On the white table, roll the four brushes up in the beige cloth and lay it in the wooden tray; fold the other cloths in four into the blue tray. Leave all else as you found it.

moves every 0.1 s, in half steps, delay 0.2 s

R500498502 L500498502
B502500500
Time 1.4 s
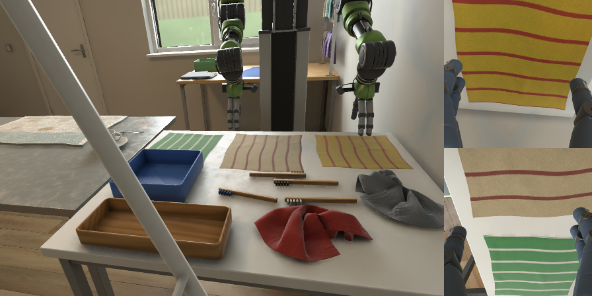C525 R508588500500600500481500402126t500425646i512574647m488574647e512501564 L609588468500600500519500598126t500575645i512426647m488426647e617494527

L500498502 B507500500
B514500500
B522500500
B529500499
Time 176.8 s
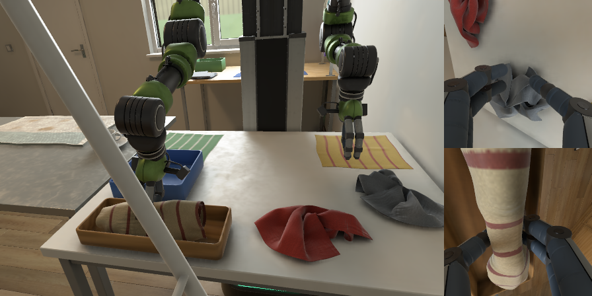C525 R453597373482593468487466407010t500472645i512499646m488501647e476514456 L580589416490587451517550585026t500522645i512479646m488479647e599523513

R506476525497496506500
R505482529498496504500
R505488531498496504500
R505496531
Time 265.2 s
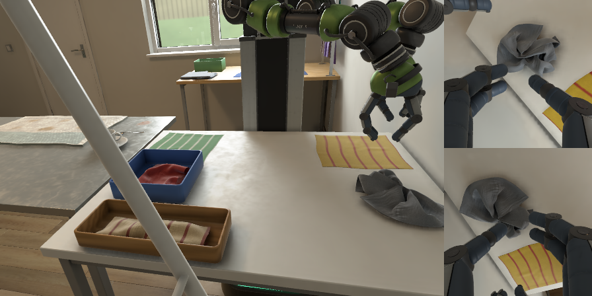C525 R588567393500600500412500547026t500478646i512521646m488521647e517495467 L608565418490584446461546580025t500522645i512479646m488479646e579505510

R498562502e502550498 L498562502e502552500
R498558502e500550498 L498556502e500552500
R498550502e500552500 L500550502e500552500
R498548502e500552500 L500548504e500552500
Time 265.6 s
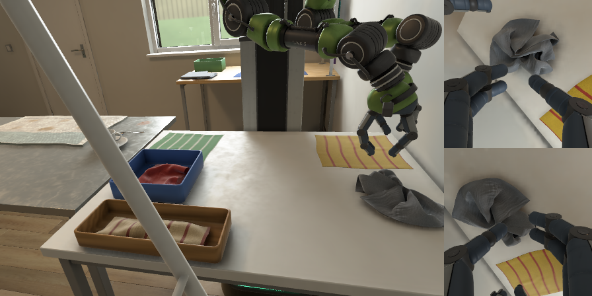C525 R588578393500600500412500547026t500478646i512521646m488521647e518504467 L608576418490584446461546580025t500522645i512479646m488479646e579514510

R498548502e500552500 L498550504e500552500
R500550502e500552500 L498550502e500552500
R500550502e500552500 L498550502e502554500
R500542502e498554502 L500542502e500554500
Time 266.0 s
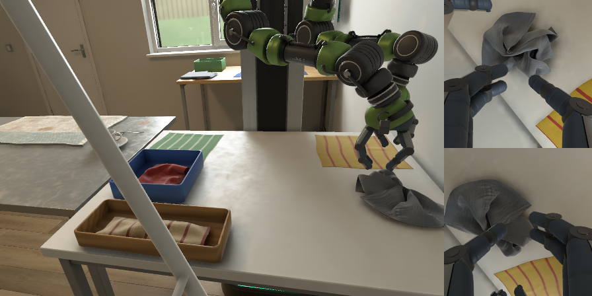C525 R587587393500600500412500547026t500478646i512521646m488521647e518513467 L608584418490584446461546580025t500522645i512479646m488479646e579522510

R498528502e498546502 L500528502e500544500
hold
hold
hold
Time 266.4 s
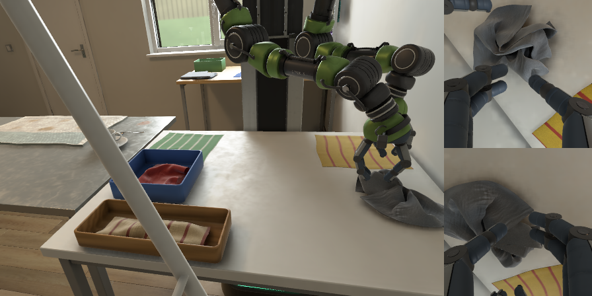C525 R587593393500600500412500547026t500478646i512521646m488521647e517521467 L608590418490584446461546580025t500522645i512479646m488479646e579530510

hold
R500500502 L498500502
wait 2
R502504502
R504510500
R508516499
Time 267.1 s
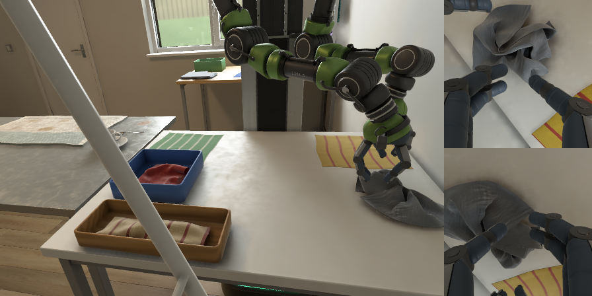C525 R588593393500600500412500547026t500478646i512521646m488521647e517521467 L608590418490584446461546580025t500522645i512479646m488479646e579530510

R510522497
R510526497
R511530495500498498500
R508532497
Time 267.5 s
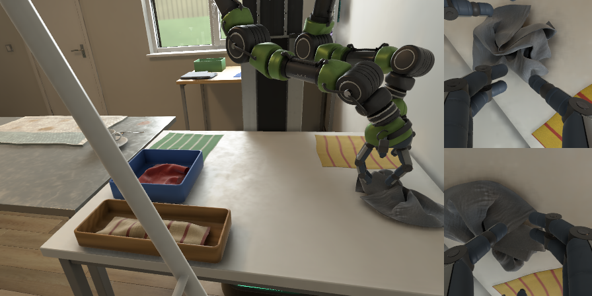C525 R589596393500600500412500547026t500478646i512521646m488521647e520519465 L608590418490584446461546580025t500522645i512479646m488479646e579530510

R506532499
R504532500
R504532502
R502530502
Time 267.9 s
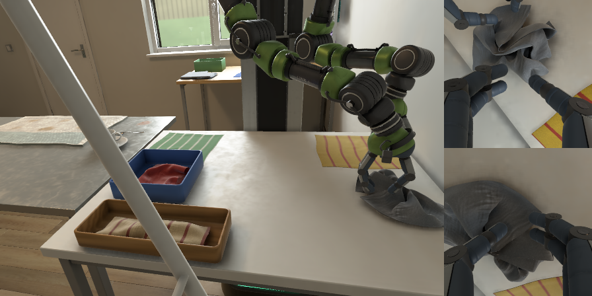C525 R591601392500600500411500546026t500478646i512521646m488521647e523515461 L608590418490584446461546580025t500522645i512479646m488479646e579530510

R500530502
R500524502
R498520504
R498512504
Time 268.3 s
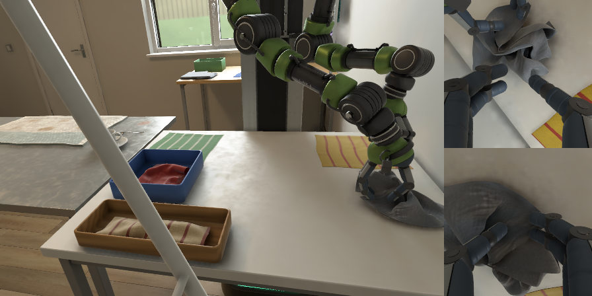C525 R591607392500600500411500546026t500478646i512521646m488521647e526512458 L608590418490584446461546580025t500522645i512479646m488479646e579530510

R498506504
hold
hold
hold
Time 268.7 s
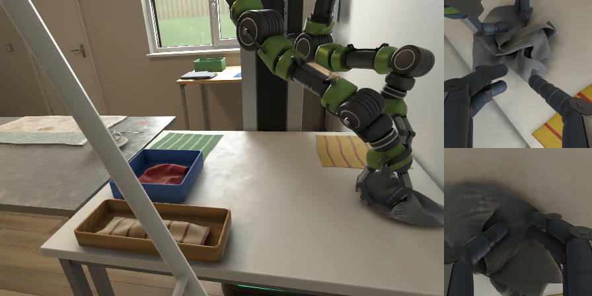C525 R591609392500600500411500546026t500478646i512521646m488521647e526511457 L608590418490584446461546580025t500522645i512479646m488479646e579530510

R498500502
R498502502
R498504502
R500506502
R500506502
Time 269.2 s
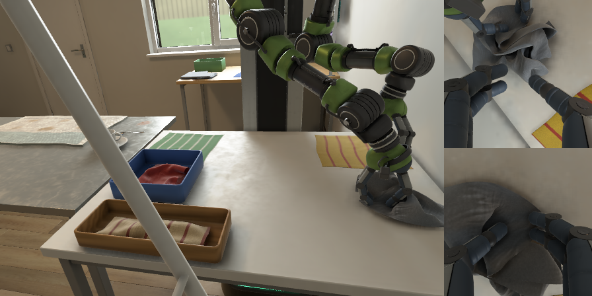C525 R591610392500600500411500546026t500478646i512521646m488521647e527510457 L608590418490584446461546580025t500522645i512479646m488479646e579530510

Rt500504500i500497500m500496500
Rt500505500i500496500m500495500
R495504506t500505500i500496500
Rt500505500i500496500m500496500
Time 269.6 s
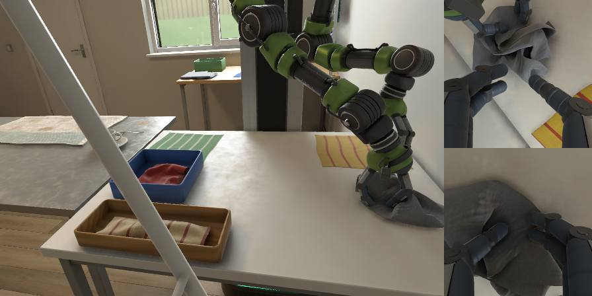C525 R591610392500600500411500546021t500481646i512519646m488518646e528508455 L608590418490584446461546580025t500522645i512479646m488479646e579530510

R493502505t500505500i500496501m500496501
Rt500505500i500496501m500496501
R493504507t500505500i500496501m500496501
R493504507t500505500i500495500m500495500
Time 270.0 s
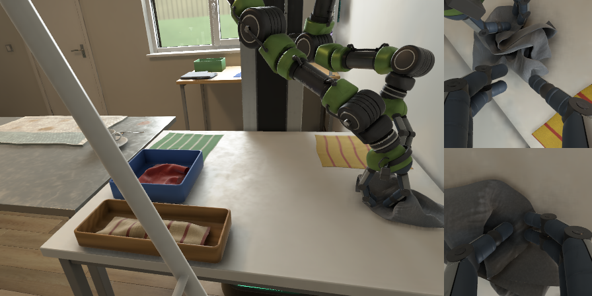C525 R591610392500600500411500546010t500486646i512515646m488513647e527510456 L608590418490584446461546580025t500522645i512479646m488479646e579530510

Rt500505500i500495500m500495500
R493504505t500506500i500495500m500495500
Rt500505500i500495500m500496500
R493504505t500506500i500495500m500496500
